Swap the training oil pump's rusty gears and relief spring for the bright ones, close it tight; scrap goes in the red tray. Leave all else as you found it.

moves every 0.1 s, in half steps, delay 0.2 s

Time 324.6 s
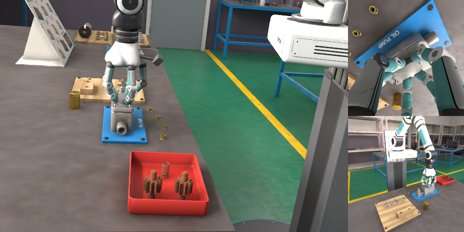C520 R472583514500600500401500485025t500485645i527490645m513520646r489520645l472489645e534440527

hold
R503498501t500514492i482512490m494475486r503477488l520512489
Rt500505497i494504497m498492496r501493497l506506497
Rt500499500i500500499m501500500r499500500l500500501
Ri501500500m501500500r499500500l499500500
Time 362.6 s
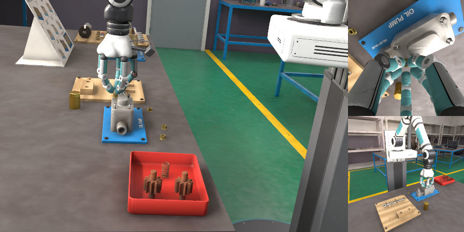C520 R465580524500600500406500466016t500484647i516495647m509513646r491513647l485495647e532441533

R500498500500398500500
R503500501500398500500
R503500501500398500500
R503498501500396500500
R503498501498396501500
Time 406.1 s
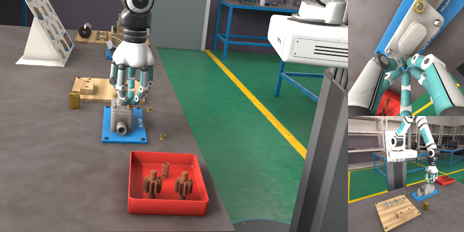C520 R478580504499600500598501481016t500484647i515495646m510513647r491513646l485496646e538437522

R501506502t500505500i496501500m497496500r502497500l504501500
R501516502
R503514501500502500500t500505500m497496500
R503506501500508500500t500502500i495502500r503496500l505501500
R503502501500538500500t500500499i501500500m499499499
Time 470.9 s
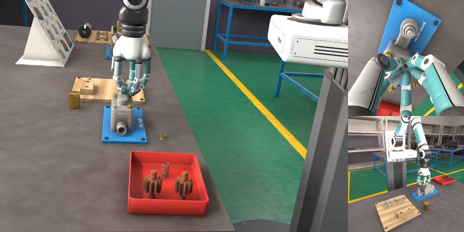C520 R475581525500600500593500464015t500484647i514495647m509513647r491513647l488495645e536437533

R504510500500546500500t500506499i500500499m499499499r503495499
R504510500499582498500t500503498i495501498m497496498r503495497l499499501
R503510501499600498500t500507496i490504494m494492494r506490493l506501498
R503508501500604500500l507502497
R503508501500604500500t500507496m493494495r502490495
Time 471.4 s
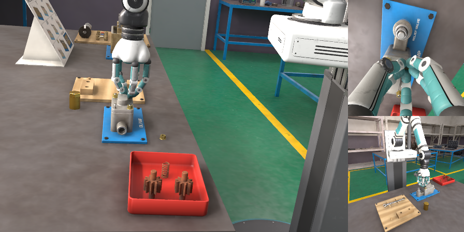C520 R475583525499600500577500436009t500488648i512496647m508510647r493510648l489497645e535438533

R503508501499604498500i491505495m493494496r500492497
R503510501499604498500r499494498l505500498
R503510501500606500500t500507496i491504495r499493498l505501497
R501510502502606499500t500506497m493494495r502493496l506501497
R501510502501604497500m493495495l505502497
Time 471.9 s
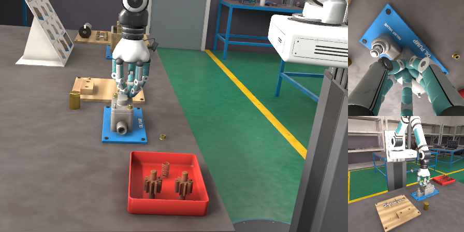C520 R475582525499600499491499400005t500489647i510495647m509507647r497508646l491498645e535438533

R501510502499604498500
R503510501500604500500
R503510501500604500500m493497497
R503510501500604500500
R502510504499606498500t500505497i492507495m493497497r503492496l507501497
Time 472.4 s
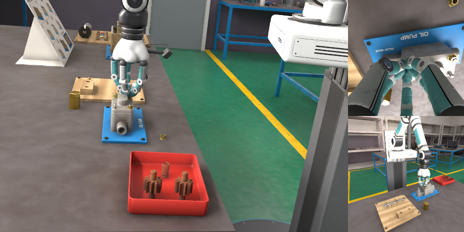C520 R475582525500600500413500451002t500490646i508493646m508505645r497508645l491498645e535438533

R501512502499606498500t500506496i490507494m492496496r504491495l508502496
R503510501500604500500t500505497i492506495m493497497r503492496l507501497
R504510500500604500500l506501497
R503510501500604500500m494497497r503492496
R502512499500604500500r502492496
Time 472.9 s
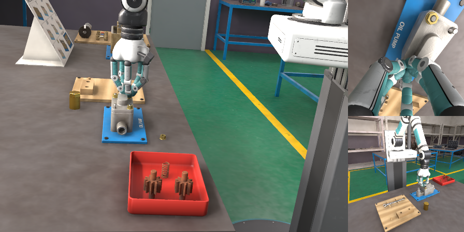C520 R475582526500600500410500544003t500490646i510494647m508505646r497509646l491498645e535438533

R502512499500606500500t500506497i492506495m493496496r503492496l506501497
R500512500500606500500t500507496i491506494m492495495r504491494l508502496
R501512502499604498500t500508496i489506493m491494494r505490493l509502495
R503512501499604498500t500506497i491505495m493496496r503492496l507501497
R502510499500604500500i490506494m492495495r503491495l508501496
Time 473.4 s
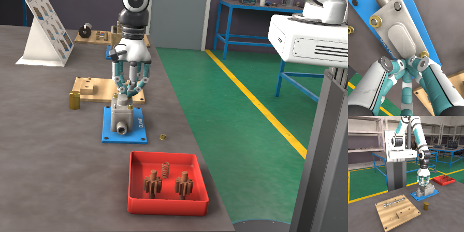C520 R475582526499600500486500599003t500490646i510494647m508506646r497508646l491498645e535438533

R502510499500604500500t500507496i488506493m491494494r504489494l509501495
R502512499500604500500i487506492m490493494
R502510499500604500500i488506492m490493494
R502510499500586500500t500508495i487506491m490492493r504488493l510501494
R503512501500546500500i485507490m489491492r504487492l512501493
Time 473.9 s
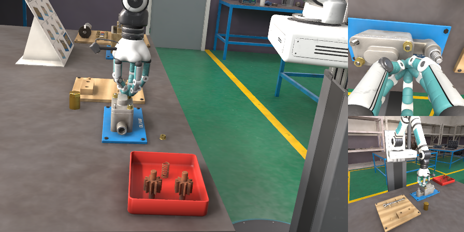C520 R475582526500600500573500568004t500491646i510495647m509506646r499509645l491499645e535438533

Rt500507496i487506492m490493494r504488494l510501495
Rt500508496i486507492m489492493r504488493l511501494
Rt500509495i485507491m489491492r505487492l512502493
R503504501t500508495i486507491m490492492r505488492l511501493
R503490501t500501498i494504495m494498496r500495496l504499497
R503468501500480500500t500494500i504501498m500506500r494503500l495496500
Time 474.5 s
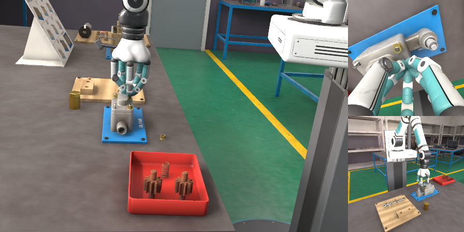C520 R475582525500600500594500535003t500491646i510495647m509505646r498509645l491499645e535438533

R501440502500438500500t500491501i508500500m503509501r491507501l491496502
R503438503500428500500
R503466503500458500500m502506501
Rm501503501
hold
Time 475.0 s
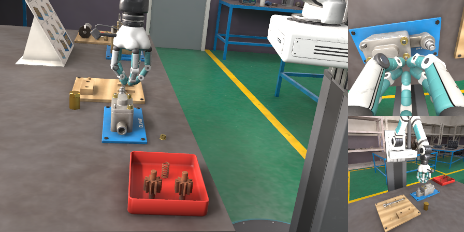C520 R475572525500600500576500564017t500483646i516495646m510512646r491513646l485495646e541432534

hold
R518506486498458501500t500497500i502499500m501502500r499502500l497499500
R534514471498416501500
R541514464500400500500t500498500
R542512465500398500500
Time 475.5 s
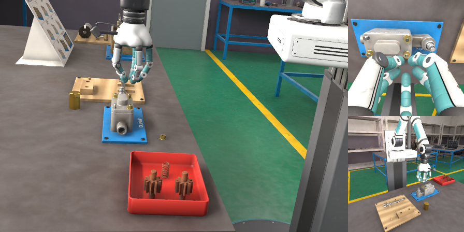C520 R476572524500600500564500577022t500481647i518494647m511515647r489516646l482494647e542431533

R540512466500398500500
R539512464500398500500
R541512464500398500500
R542512465500398500500
R540516466500398500500
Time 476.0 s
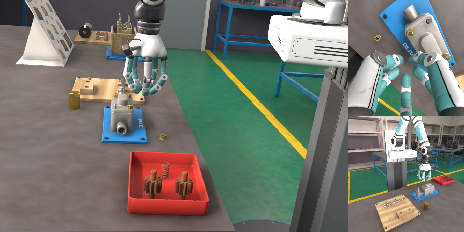C520 R487576514500600500473500596026t500479647i520494647m512517646r488517646l480494647e544430528

R538522467497398499500
R535528470499398498500
R532534474500398500500
R525540477500398500500
R521540483500406500500
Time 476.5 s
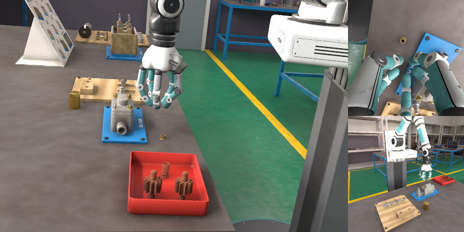C520 R497582505500600500406500533026t500479647i520494647m512517646r488517646l480494647e545431522

R513526490498442501500
R506508500498480501500
hold
hold
R499518503
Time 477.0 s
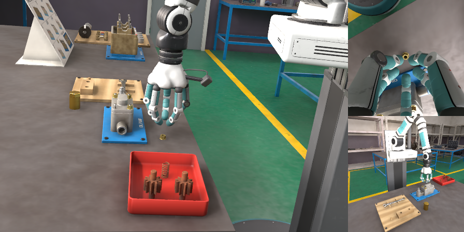C520 R501590500500600500405500469026t500479647i520494647m512517646r488517646l480494647e542435517

R500540504
R500544504
R501536502
R503528501
R503522501
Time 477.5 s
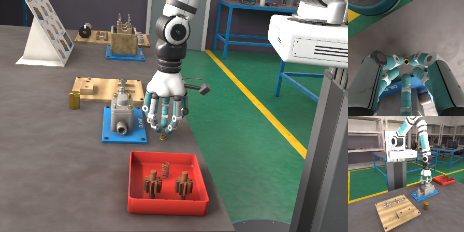C520 R501597501500600500405500469026t500479647i520494647m512517646r488517646l480494647e537440516

R501512502
R501502502
hold
Ri501500500
Rt500501500i499500500m499499500r500499500l501500500
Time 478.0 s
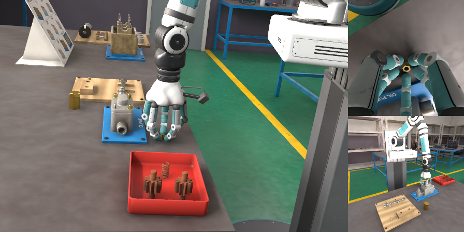C520 R501602501500600500405500469025t500479646i519494646m512517646r488517646l480494646e534444515

Rt500505500i496501500m497496500r502496500l504501500
hold
Rt500504500i496502500m497496500r503496500l504501500
Rt500504500i496502500m497496500r503496500l504502500
Rt500504500i496502500m497496500l504502500
Rt500504500i496501500m497496500r503496500l504502500
Rt500499500i495501500m501500500r503496500l505501500
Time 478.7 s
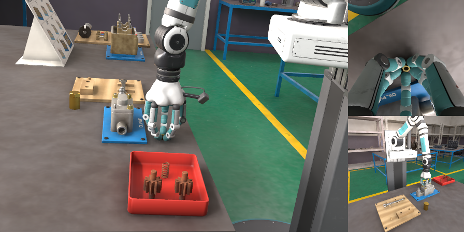C520 R501602501500600500405500469016t500484646i516495646m509513646r490513646l484495646e534444515

Rt500501500i499500500m499499500r501499500l501500500
Rt500504498i495502497m497495497r503496497l505501497
R503502503t500507496i492503495m494492495r505494495l507502495
R503490503
R503476503t500506497
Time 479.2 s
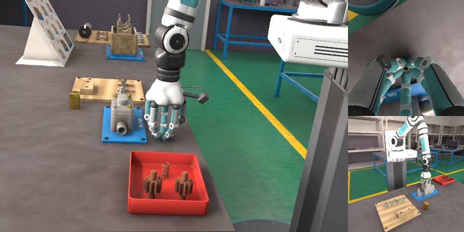C520 R501602501500600500405499469011t500486647i513496647m508511647r492511647l487496647e535444515

R503458501
R503450501
R503466501m496492495r504495496
hold
hold
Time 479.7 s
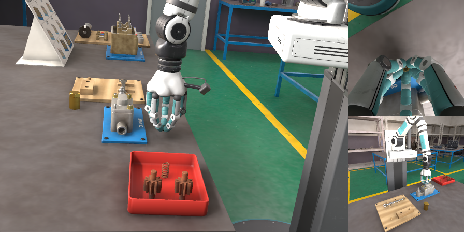C520 R501594501500600500405499469010t500487646i513496647m507511647r492510646l488496646e539438517

hold
R496474502500460500500
R492452501500418500500
R488444503500404500500
R482448503500402500500
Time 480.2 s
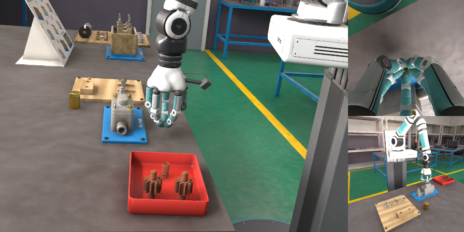C520 R501591501500600500409500458010t500487647i513496647m507510647r492510646l488496646e541436517

R473454502500400500500
R465460504500400500500
R458470504500402500500
R451480503500402500500i492503495r504495497l505502497
R448490504501400502500
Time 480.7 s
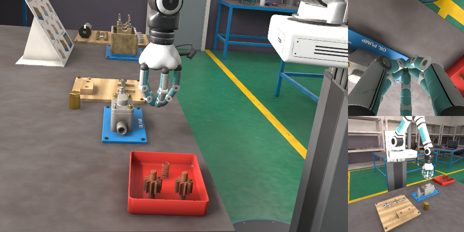C520 R494578501500600500479500402010t500487647i513496647m507510647r492510646l488496646e546430521

R448496504501400502500
R448498504500402500500
R448500504500402500500
R448506504501402502500
R451510503499406503500
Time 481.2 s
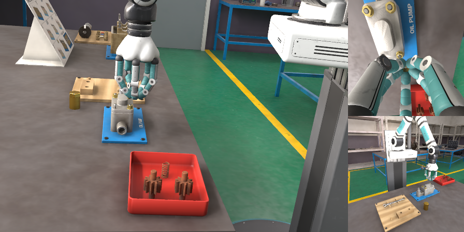C520 R480576502500600500566500425010t500487647i512496646m507510646r492510646l488496646e541434522

R468518502498432501500
R486524503500462500500
R497524503501484502500
R501518502
R503510501
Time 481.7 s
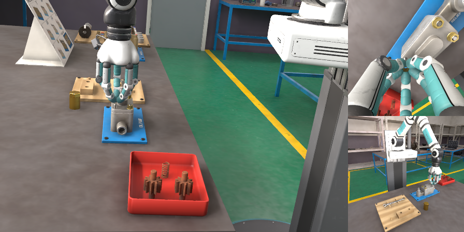C520 R469580502501600500599499485010t500487647i512496646m507510646r492510646l488496646e534441522

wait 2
Rt500504498i494502497m497494497r503497498l504502498
Rt500501499i498501499m499498499r501499499l501501499
Rt500499500i501500500m500501500r500501500l499500500
Rm500501500
Rt500499500m501501500r499501500l499500500
Rt500499500i501500500r499501500l499500500
Rt500499500m501501500r499501500l498499500
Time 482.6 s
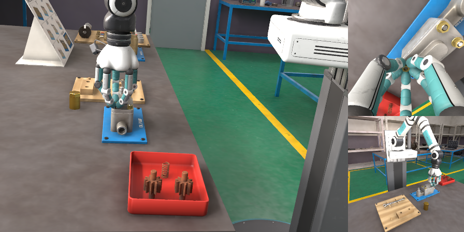C520 R469583502500600500599500487012t500486647i514495647m508511647r492511646l487496646e533443522

Rt500499500
R503496501i501500500l500499500
R501484502l501500500
R501474502i501500499
R501478502l500501500
Rr499501500l499500500
Ri500500501m501501500
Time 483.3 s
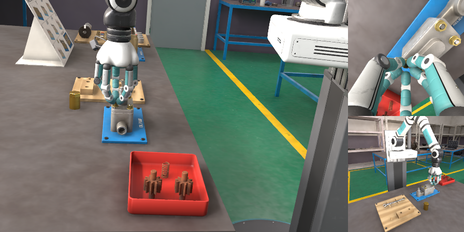C520 R469580502500600500599500487015t500484647i515495646m509513647r491512646l486495646e534441522

Ri500500501
R503500501t500502500m499498500r501499501l501500501
R503508501t500506500i496501500m497496500r503497501l504501501
R503516501i495502500
R503512501500502500500t500506500i495502500m496495500r504495500l505502500
R503504501500510500500t500501499m499499499r504495499l506502499
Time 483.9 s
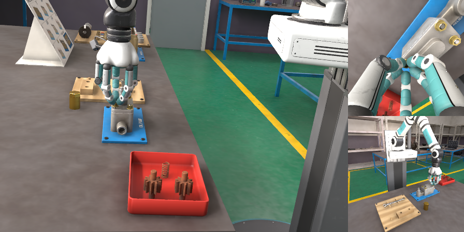C520 R469581502500600500599500487011t500487647i514495647m508511647r491512647l486495647e534441522

R503502501499546498500t500500499i500500499r504494500l506502499
R503504501499582498500i500500499r501498498l508502501
R503504503500600500500t500504498i494502497m496495497r503494496l507502497
R503504503500604500500t500508497i489504495m493492495r506490493l510503493
R503502503500604500500l511503491
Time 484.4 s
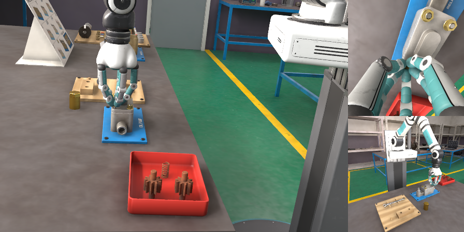C520 R468581502500600500585500448008t500488647i514495647m508510647r494510649l489497650e533442522

R505502502500604500500r506492495l511502492
R504506500500604500500m495494496l509501494
R504506500499604498500
R505506502499604498500r505493495
R505508502500604500500
